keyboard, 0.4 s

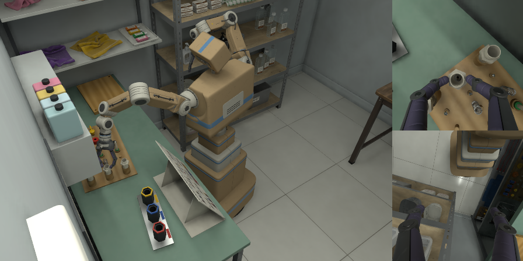R -1 1162 1891, 0 100 0, -68 0 -73, 126, tips 0 -74 146, 0 74 147. L -477 1292 1129, -6 91 -40, -99 0 15, 32, tips 0 24 146, 0 -25 147. Base. Camera 1400, 0 68 73, 100 1 0

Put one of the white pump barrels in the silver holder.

L> f2 x20 thumb 0 -6 -1 index 0 5 -1
